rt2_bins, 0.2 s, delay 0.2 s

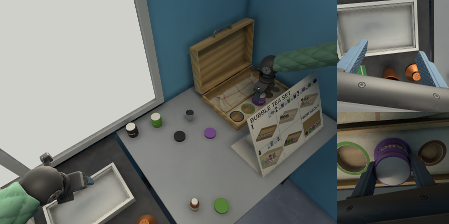R 821 -413 61, 0 0 -100, 44 -90 0, 53. L 547 460 283, 35 0 -94, -1 -100 0, 81. Base. Camera 198 187 955, 61 -11 -78, -30 -95 -10

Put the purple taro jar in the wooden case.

0 128 128 128 128 128 128 146 128 128 128 128 128 128 67 128 128 128
